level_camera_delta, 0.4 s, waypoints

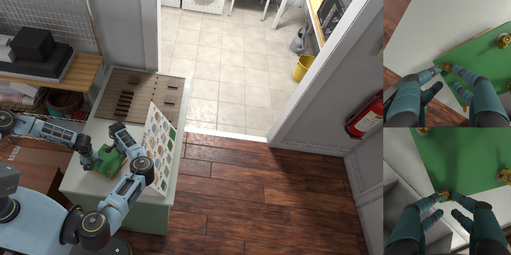R -253 1246 655, 0 100 -1, -73 1 68, 15, tips 19 -16 131, 19 15 131, -19 15 131, -19 -15 131. L -398 1246 575, 0 100 0, 81 0 58, 15, tips 19 15 131, 19 -16 131, -19 -16 131, -19 16 131. Base. Camera 2142, 8 83 56, 100 -9 0

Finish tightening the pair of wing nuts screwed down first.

R493499503501446500505t500498499i500503500m500503500r500496500 L505499506500447500485t497493496i500518492m500497500r500503500 B500500500
